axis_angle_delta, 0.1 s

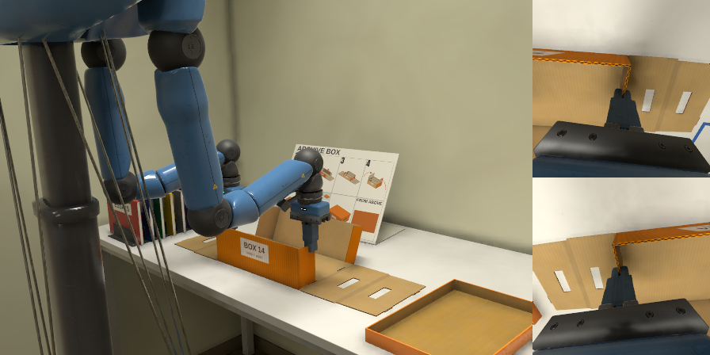R 442 -170 105, 0 1 -100, -24 97 0, 2. L 391 145 101, -1 0 -100, -5 100 0, 2. Base. Camera -443 -1287 617, 55 81 -22, 82 -57 -5

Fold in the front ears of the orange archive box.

right position: -0.1 -0.7 -0.3; rotation: -0.08 0.03 -1.00 5.5; gripper: 3.8
left position: 0.0 0.4 0.1; rotation: 0.06 -0.13 0.99 5.0; gripper: 3.8
base: 0.0 0.0 0.0
